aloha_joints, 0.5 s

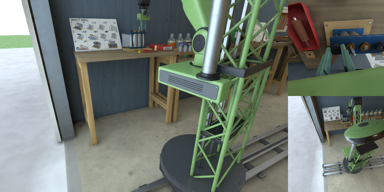R joints 17 37 92 0 51 165, 863 -245 967, 0 0 -100, 3 100 0, 27. Torso joints 560. Base. Camera -367 773 1018, 70 -59 -40, -64 -77 1
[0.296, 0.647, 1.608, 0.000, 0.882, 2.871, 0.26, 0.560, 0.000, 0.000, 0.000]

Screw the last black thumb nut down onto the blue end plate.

[0.296, 0.647, 1.608, 0.001, 0.882, 2.784, 0.40, 0.561, 0.000, 0.000, 0.000]
